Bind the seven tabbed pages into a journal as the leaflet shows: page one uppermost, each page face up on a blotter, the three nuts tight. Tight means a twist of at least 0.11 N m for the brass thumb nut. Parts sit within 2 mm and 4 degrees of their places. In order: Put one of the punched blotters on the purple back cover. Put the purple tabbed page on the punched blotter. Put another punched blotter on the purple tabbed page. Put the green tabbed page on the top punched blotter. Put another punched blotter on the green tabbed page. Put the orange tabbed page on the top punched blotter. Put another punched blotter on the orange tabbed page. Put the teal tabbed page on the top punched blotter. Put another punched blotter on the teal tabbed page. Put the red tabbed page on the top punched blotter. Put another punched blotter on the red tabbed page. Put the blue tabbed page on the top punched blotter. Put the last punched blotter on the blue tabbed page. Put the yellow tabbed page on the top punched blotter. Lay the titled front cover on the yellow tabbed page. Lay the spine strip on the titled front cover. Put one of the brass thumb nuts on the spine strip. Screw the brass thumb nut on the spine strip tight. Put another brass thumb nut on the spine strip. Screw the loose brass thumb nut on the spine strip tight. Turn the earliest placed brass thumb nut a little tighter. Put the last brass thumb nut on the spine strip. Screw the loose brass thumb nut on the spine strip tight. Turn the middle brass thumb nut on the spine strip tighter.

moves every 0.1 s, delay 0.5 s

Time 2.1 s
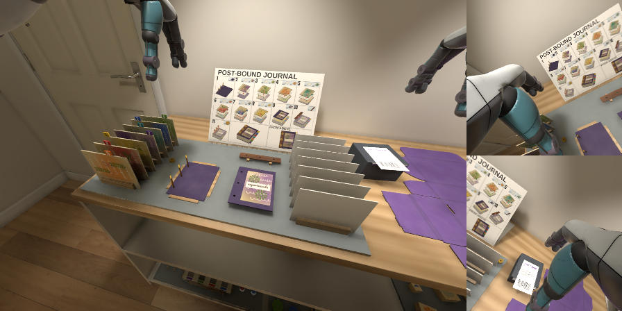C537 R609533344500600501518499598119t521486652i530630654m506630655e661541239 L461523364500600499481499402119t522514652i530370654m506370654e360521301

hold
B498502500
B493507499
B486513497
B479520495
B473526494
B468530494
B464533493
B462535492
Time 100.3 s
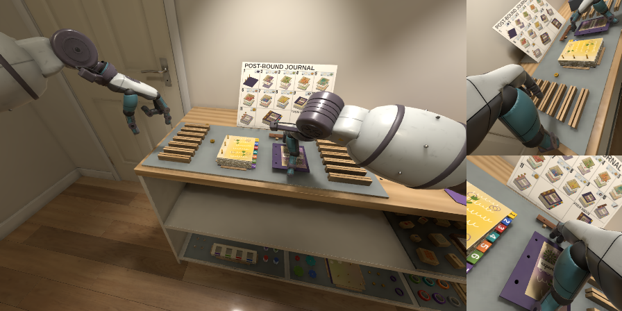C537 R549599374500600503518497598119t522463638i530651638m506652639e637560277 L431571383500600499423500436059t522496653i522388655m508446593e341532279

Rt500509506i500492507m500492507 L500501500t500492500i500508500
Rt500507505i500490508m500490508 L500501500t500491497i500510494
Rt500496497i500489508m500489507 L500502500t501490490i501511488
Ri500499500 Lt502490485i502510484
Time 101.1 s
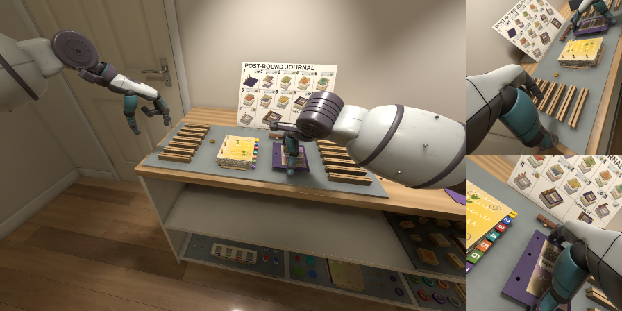C537 R549599374500600503518497598119t521469643i530645644m506645646e637560277 L431572383500600499423500436048t522489653i522396654m508446593e341532279

R497475500t500501500i500494503m500497501 L500502500t500494499i500503500
R493467501t500503501i500495503m500497502 Lt500501502
R483464503t500504501 L500501500t501501499i501505499m500500498
R472469505t500504502 L500501500t500499500i500502500m500499500
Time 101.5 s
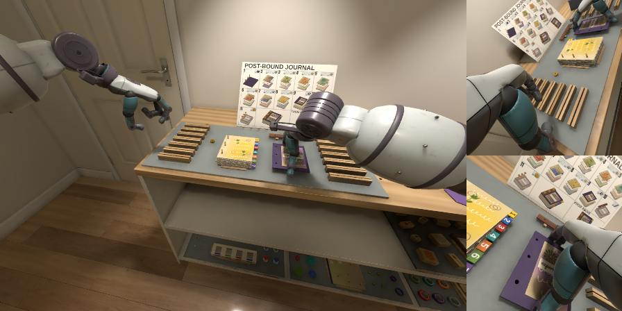C537 R549599374500600503518497598119t522466640i530642646m506641648e637560277 L431573383500600499423500436029t524477635i525410636m508446593e341532279

R468481506t500501501i500503499m500500501 Lt500496499i500501500m500500501
R480493504t500504503i500500501m500497502 Lt500497500i500501500m500501500
Rt500504503 L500501500t500499500i500499500m500501500
Ri500497503 Lt500499500
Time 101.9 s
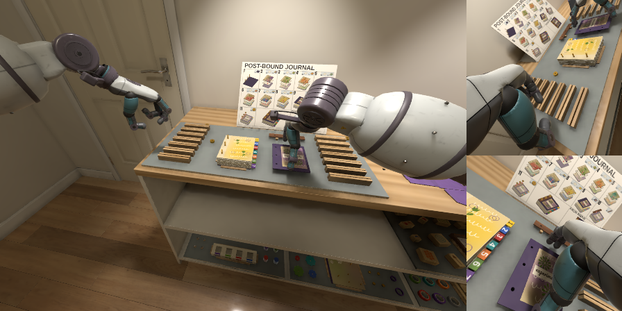C537 R548590374500600503518497598119t522471643i530636649m506638649e635556279 L431573383500600499423500436020t524471634i525415635m508446593e341532279

Rt500504503i500497502m500499501 Lt500498500m500499500
Rt500504502i500499500m500501500
Rt500505502i500496501m500499501
Rt500502501i500500499m500500501
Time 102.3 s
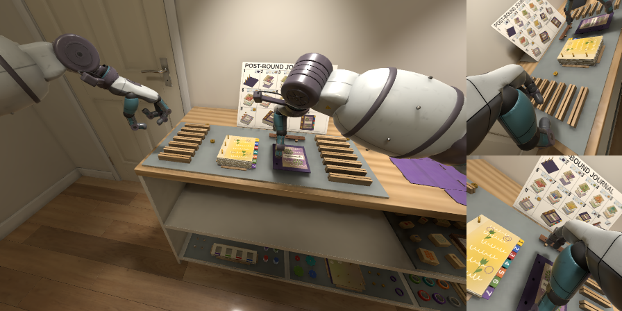C537 R537581376500600503518497598119t521475645i530636649m506636651e628552287 L431574383500600499423500436018t524469633i526417635m508446593e342532279

Rt500501500i500499500m500499500 L500501500
Rt500504501i500497501m500498500 L500502501
Rt500501500i500501500m500500499 L499503501
Rm500501500
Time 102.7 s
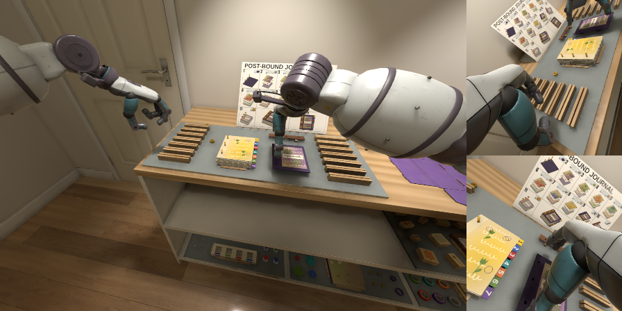C537 R537581376500600503518497598119t521480649i530633652m506633653e628552287 L431574383500600499423500436017t524468633i526416635m508446593e341532279

Rt500498500 L500502500
hold
L500502500
hold
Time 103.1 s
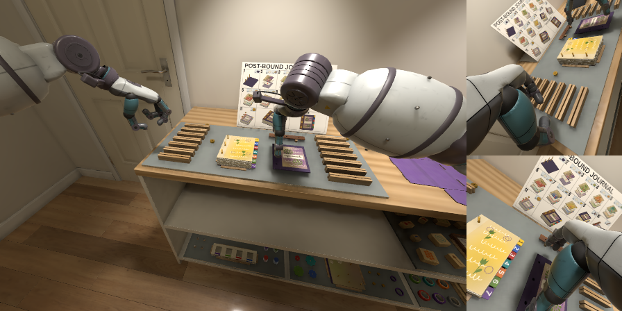C537 R537581376500600503518497598119t521484650i530631652m506632653e628552287 L431574383500600499423500436016t524467633i526416635m508445593e341532279

hold
hold
R507499498t500497499i500503499m500503499
R514499497t500493496i500506496m500506496
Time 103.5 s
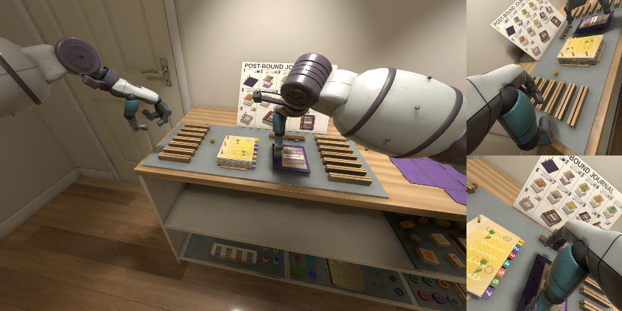C537 R537581376500600503518497598119t521483650i530632652m506633653e628552287 L431575383500600499423500436016t524467633i526416635m508445593e341533279

R520502495500499501500t500490495i500509494m500509494
R522507494t501490493i500511492m500511492
R520512495500499500500t504489493i500512492m500511492
R515515497500499500500t501489493i500511492m500510492
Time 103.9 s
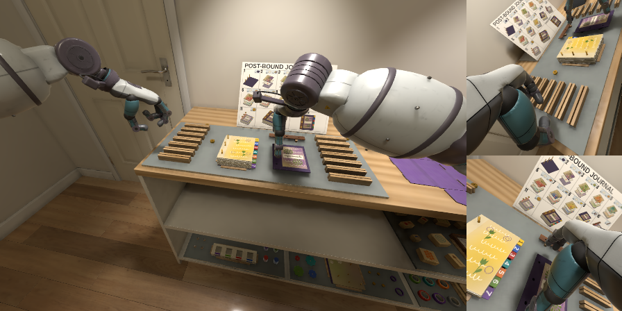C537 R537581376500600503518497598119t521483650i530633652m506633653e628552287 L431575383500600499423500436016t524467633i526416635m508445593e341533279

R508516498t499494496
R504514499i500503497
R501508500t498499498
Rt499499499
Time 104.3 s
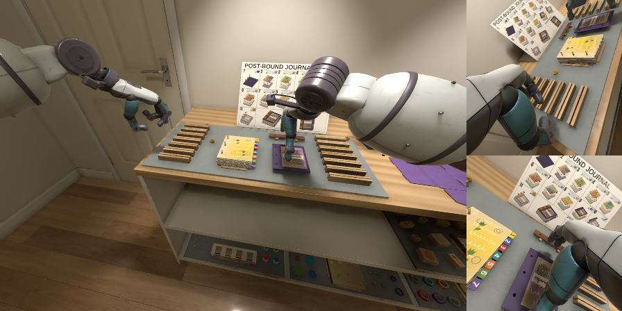C537 R546583374500600503517497599119t522472644i530643645m506644646e634553282 L431575383500600499423500436016t524467633i526416635m508445593e341533279

hold
hold
R500502500
R500504500
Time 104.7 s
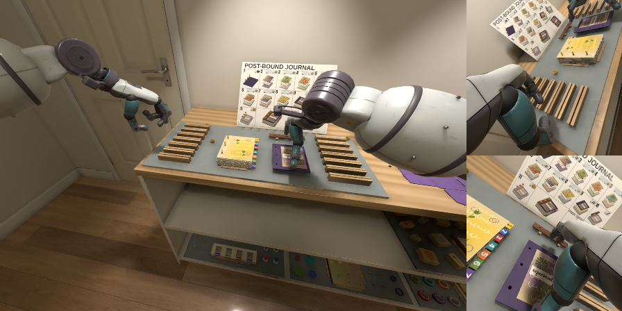C537 R549589373499600503516498599119t522464639i530652638m506652639e637556278 L431575383500600499423500436016t524467633i526416635m508445593e341533279

R500507500
R500510500
R500514500
R501515500
R501514500
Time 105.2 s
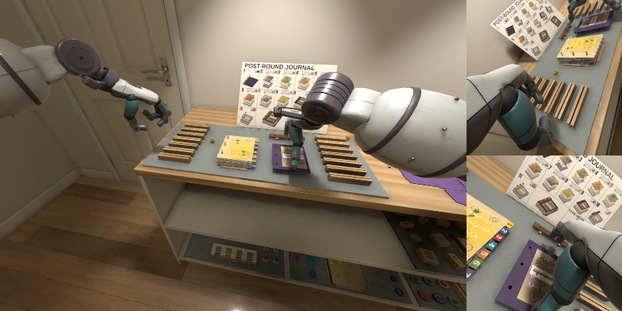C537 R549590373499600503516497599119t521463638i530652638m506652639e637556277 L431575383500600499423500436016t524467633i526416635m508445593e341533279

R500511500
R500509500
R500506500
hold
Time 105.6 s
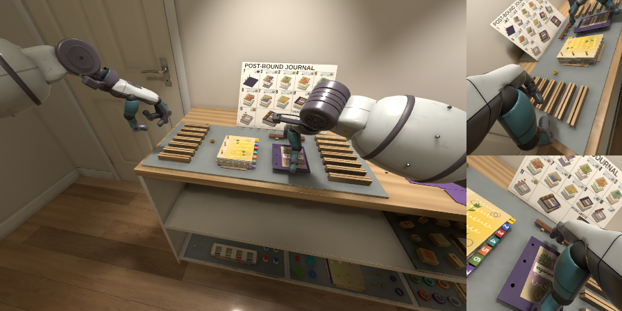C537 R549594373499600502516498599119t521463638i530652638m506652639e637558277 L431575383500600499423500436016t524467633i526416635m508445593e341533279

hold
hold
Rt500504503i500497503m500497503
Rt500508505i500494506m500493506
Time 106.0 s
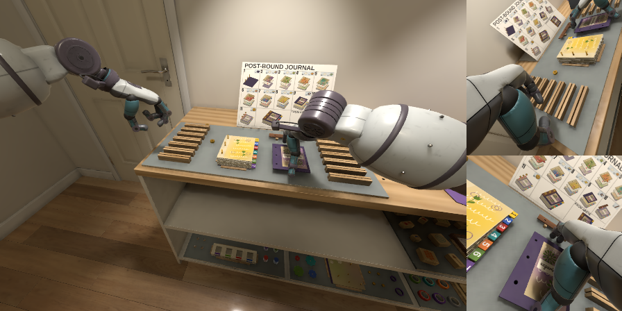C537 R549599373499600503516498599119t521463638i530652638m506652639e637560276 L431575383500600499423500436016t524467633i526416635m508445593e341533279

Rt500511507i500491508m500490508
Rt500501502i500489508m500489508
Rt500494496i500491506m500489507
Rt500495496i500496501m500501499
Rt500502500m500502497
Ri500497500m500503497
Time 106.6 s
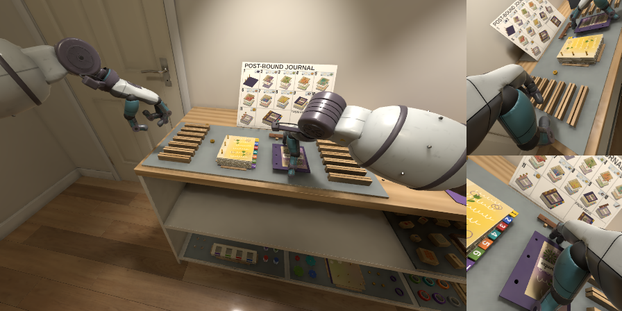C537 R549599373499600503516497599119t521466640i530649641m506650642e637561276 L431575383500600499423500436016t524467633i526416635m508445593e341533279

R500497500i500498501
R499490500i500497502
R498480500t500503501i500495502m500498501
R495470501t500504502i500496502m500497502
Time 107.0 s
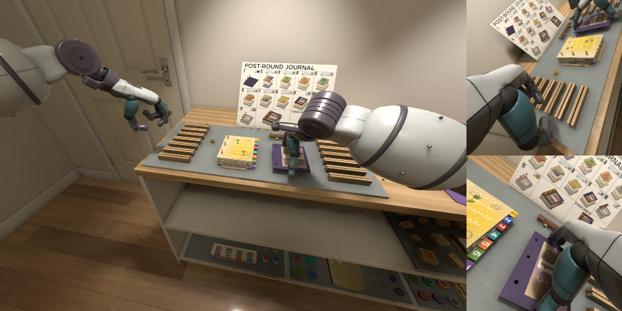C537 R549599373499600503516497599119t521464639i530641648m506638650e637561276 L431575383500600499423500436016t524467633i526416635m508445593e341533279

R488466502t500504502i500497502
R478467504t500501501i500504499m500501501
R475476505t500503502i500501501m500499502
R484488504t500506504i500498502m500497503
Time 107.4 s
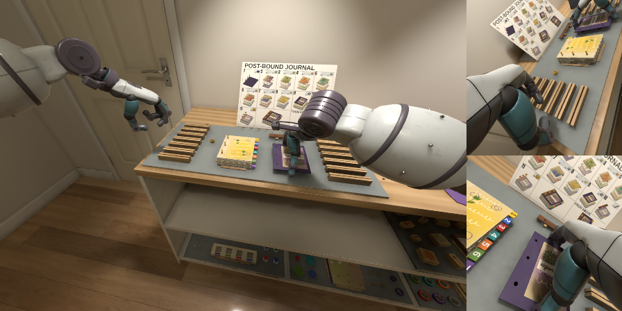C537 R549598373499600503516497599119t521468641i530639647m506641647e637560276 L431575383500600499423500436016t524467633i526416635m508445593e341533279

Rt500510506i500495503m500495503
Rt500504502i500497501m500499500
Rt501504501i500495502m500497501
Rt501499499i500503498m500501499
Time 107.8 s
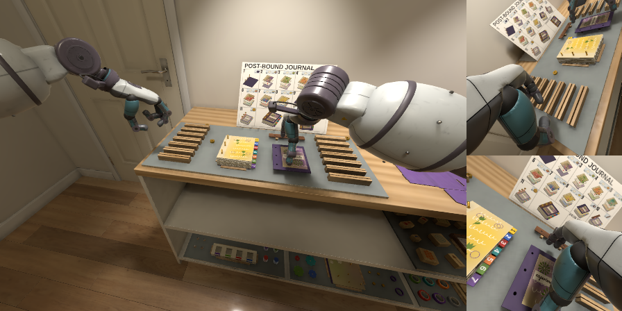C537 R544585374499600503516497599119t521472644i530636649m506639649e634554281 L431575383500600499423500436016t524467633i526416635m508445593e341533279

R500500500500503500500
R501501500500508500500m500502499
R503502499500515500500
R505502499500521500500
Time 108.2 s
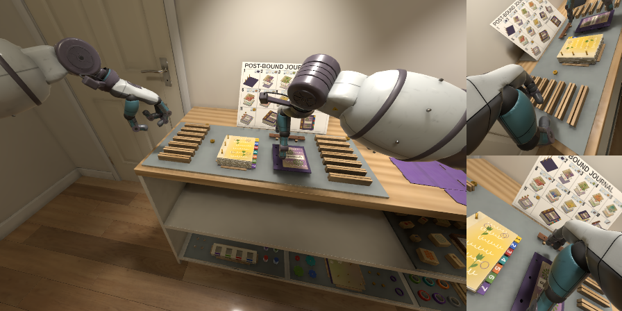C537 R540582375499600503516498599119t521480648i530634651m506636651e631553285 L431575383500600499423500436016t524467633i526416635m508445593e341533279

R506503498499528500500e484493515
R506504498499533499500e483477517
R507504498499535499500e481463518
R508502498500536499500e480457517
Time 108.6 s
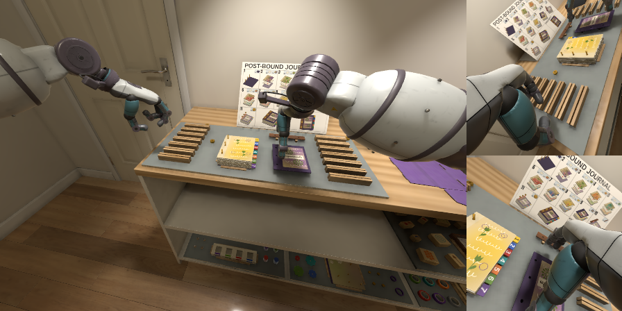C537 R540582375499600503521498598119t522479648i530636650m506637651e630553285 L431575383500600499423500436016t524467633i526416635m508445593e341533279

R509503498499536499500e477458517
R509503498499536499500e475459516
R508503499499536499500e476461513
R508502499499535499500e473463513
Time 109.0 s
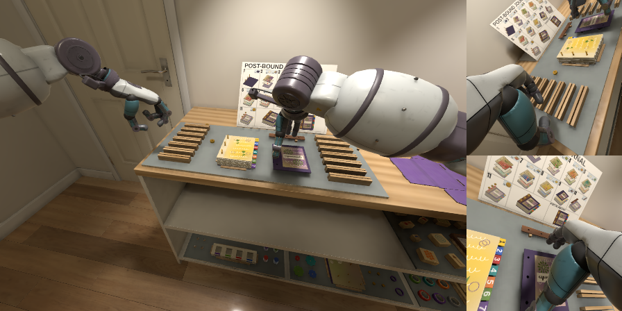C537 R543583374499600502556499583119t522479648i530637649m506637651e625549290 L431575383500600499423500436016t524467633i526416635m508445593e341533279

R508502498499532499500e476467510
R507502498499528499500e478472508 Le499501500
R505501499499522499500e482476505 Le500501500
R503500500499515500500e486479503 Le500500501
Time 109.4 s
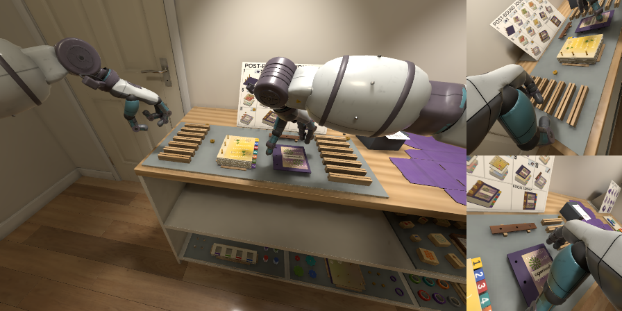C537 R546585373500600502590500544119t522479648i530637649m506637651e617533296 L431575383500600499423500436016t524467633i526416635m508445593e341533279

R502500500499507500500
hold
hold
R500500500500500500500
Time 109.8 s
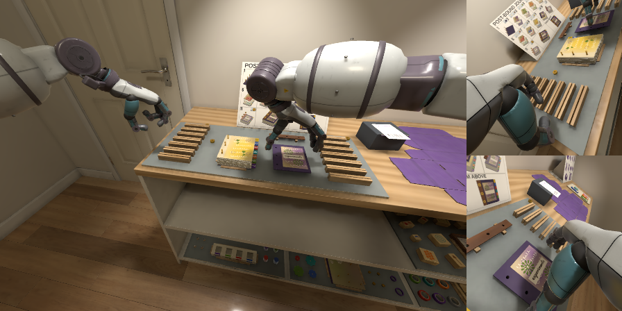C537 R549586372501600501600499499119t522479648i530637649m506637651e608519300 L431575383500600499423500436016t524467633i526416635m508445593e341533279

hold
R499502500e499495499
R500504500e495492501
R500507500e496492500
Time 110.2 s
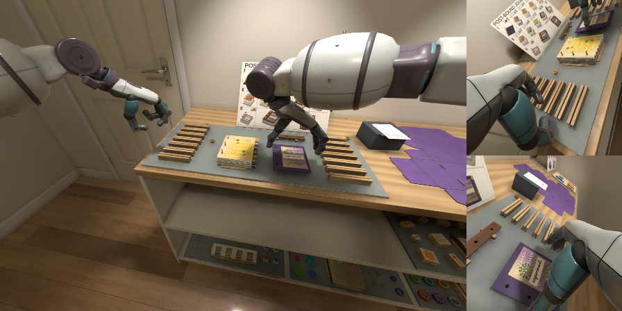C537 R550586372501600500599499485119t522479648i530637649m506637651e604514301 L431575383500600499423500436016t524467633i526416635m508445593e341533279

R500511500e497495500
R500515500e494493501
R500516500e493491501
R499513500e493491501
R500513499e493492501
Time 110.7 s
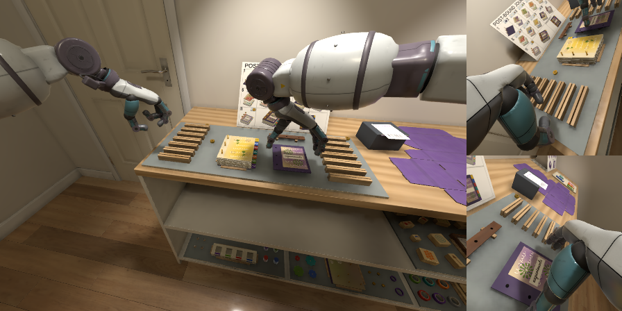C537 R550587372501600500599499485119t522479648i530637649m506637651e603513301 L431576383500600499423500436016t524467633i526416635m508445593e341533279

R500510500e492493502
R500507501e494494501
Re496494500
hold
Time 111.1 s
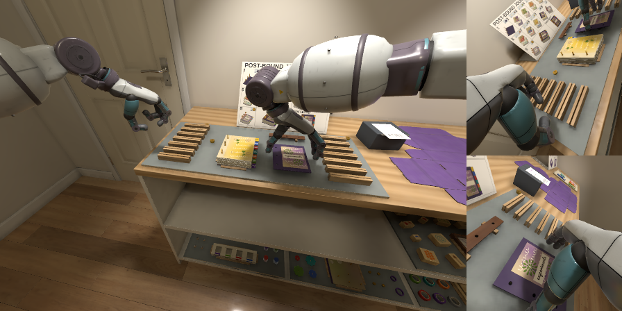C537 R550593372501600500599499485119t522479648i530637649m506637651e601509301 L431575383500600499423500436016t524467633i526416635m508445593e341533279

hold
hold
hold
Rt500504502i500496502m500496502
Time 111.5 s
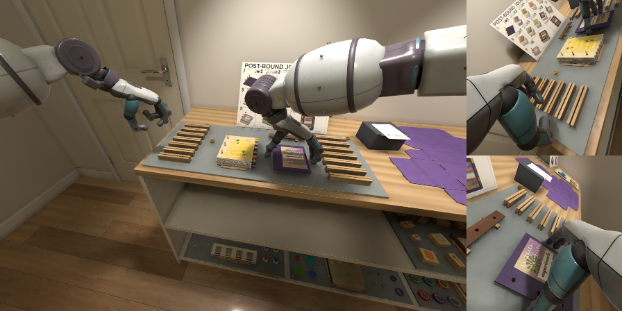C537 R550597372501600500599499485119t522479648i530637649m506637651e598506302 L431575383500600499423500436016t524467633i526416635m508445593e341533279

Rt500507504i500493504m500492504
Rt500510505i500490505m500490504
Rt500510504i500489503m500489502
Rt500509503i500489502m500489501
Rt500499500i500502499m500501500
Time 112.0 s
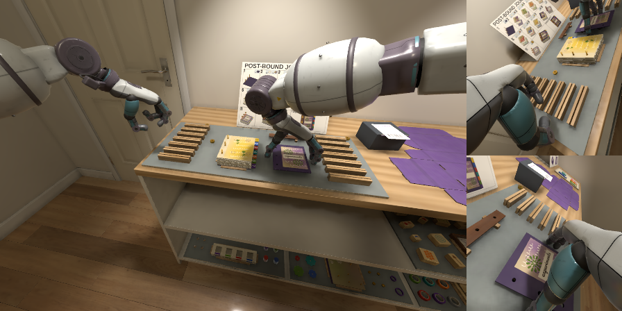C537 R550597373501600500599499485119t522479648i530637649m506637651e598506302 L431575383500600499423500436016t524467633i526416635m508445593e341533279

R500501500500500499500t500504501i500502500m500502500
Rt500509502i500499501m500502500
Rt500510502i500495502m500498500
Rt500510503i500490503m500493500
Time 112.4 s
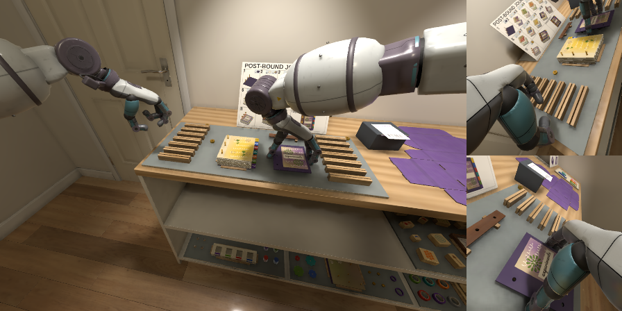C537 R550597373501600500599499485119t522487652i530627654m506625654e598506302 L431575383500600499423500436016t524467633i526416635m508445593e341533279

Rt500510503
hold
R500501500500500500500t500513503
R500501500t500513503
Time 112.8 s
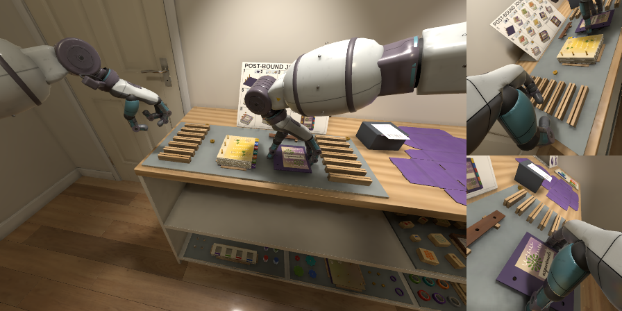C537 R550597373501600500599499485118t522489652i530629653m506626655e598506302 L431575383500600499423500436016t524467633i526416635m508445593e341533279

hold
R500499500
R500497500
R499493500
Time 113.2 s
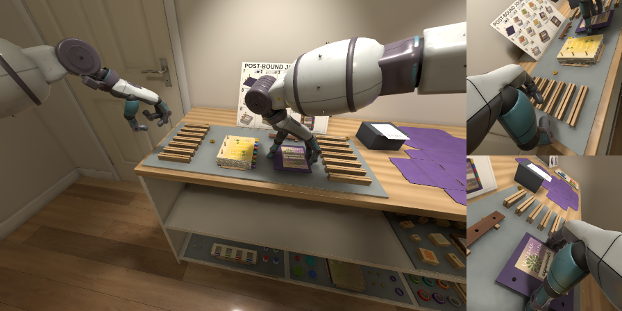C537 R550597373501600500599499485118t521487652i530628654m506624654e598506302 L431575383500600499423500436016t524467633i526416635m508445593e341533279

R499489500
R497480501
R495473501
R486471503
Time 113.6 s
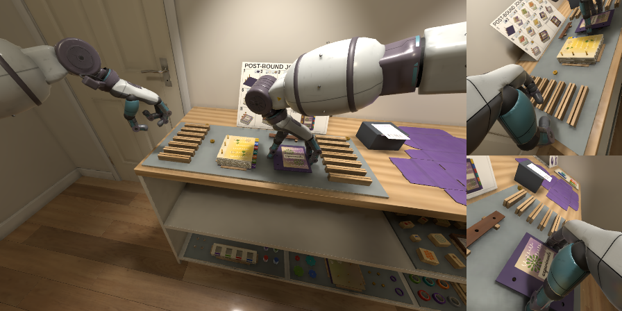C537 R550597372501600501599499485117t521488652i530628654m506624654e598506302 L431575383500600499423500436016t524467633i526416635m508445593e341533279

R477474505
R465481508500501500500
R456489510
R449496511500501500500e454503518
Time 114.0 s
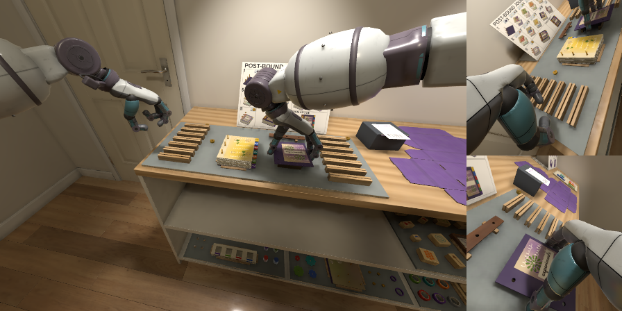C537 R549591373501600501599499485117t521488652i530627654m506624654e598503301 L431575383500600499423500436016t524467633i526416635m508445593e341533279

R446499512500501500500e451505517
R446501511500501500500e451507515
R451503510500501500500
R461505508
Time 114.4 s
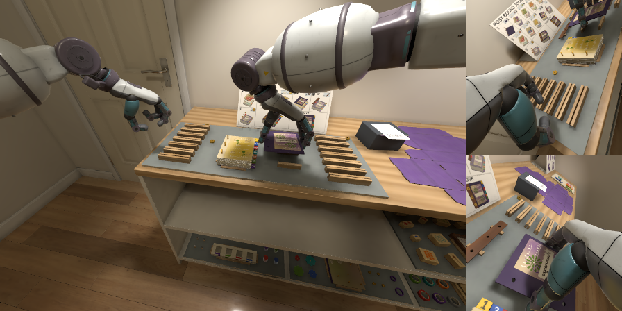C537 R538581375501600501599499484117t521488652i530627654m506624654e591499303 L431575383500600499423500436016t524467633i526416635m508445593e341533279

R471506506
R482506504
R491506502
hold
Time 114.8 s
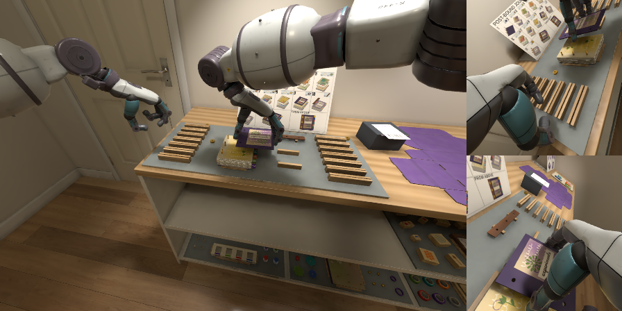C537 R516581380502600500598498482117t521488652i530627654m506624654e571502309 L431575383500600499423500436016t524467633i526416635m508445593e341533279

R500501500
hold
hold
R497502500504501500500t501511503i499492502
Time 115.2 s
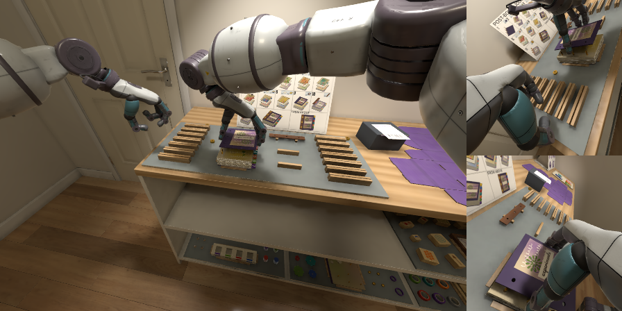C537 R505584382502600500598498482117t521488652i530627654m506624654e558505313 L431575383500600499423500436016t524467633i526416635m508445593e341533279

R495505499507501500500
R496506499507501500500
R498506499504500500500
R499505500502500500500
